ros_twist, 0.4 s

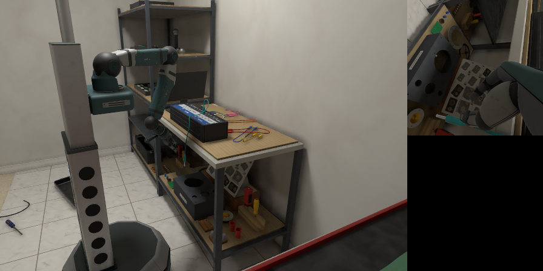R 403 75 720, 45 -40 -80, 52 84 -13, 12, tips 16 28 124, 15 66 126, 6 43 74. Base. Camera -190 -1230 1339, 48 80 -35, 86 -51 0

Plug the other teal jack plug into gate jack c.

twist: {linear: {x: 0.017, y: -0.017, z: -0.023}, angular: {x: -0.01, y: -0.03, z: -0.05}}
gripper: {position: 0.012}
thumb: {thumb_x: 0.000, thumb_y: 0.000, thumb_z: 0.000}
index: {index_x: 0.000, index_y: 0.000, index_z: 0.000}
middle: {middle_x: 0.000, middle_y: 0.000, middle_z: 0.000}
cmd_vel: {linear: {x: 0.000, y: 0.000}, angular: {z: 0.000}}
